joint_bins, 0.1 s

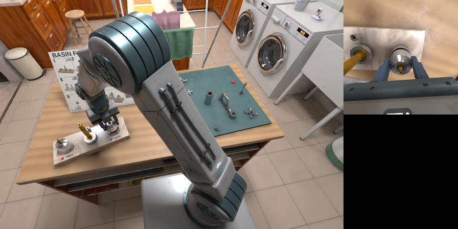R joints -44 31 -2 107 2 42 19, 426 331 82, 0 0 -100, 38 -93 0, 46. Torso joints 539. Base. Camera -4 137 682, 58 -11 -80, -19 -98 0

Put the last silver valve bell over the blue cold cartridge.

128 129 128 128 128 127 128 84 128 128 128 128
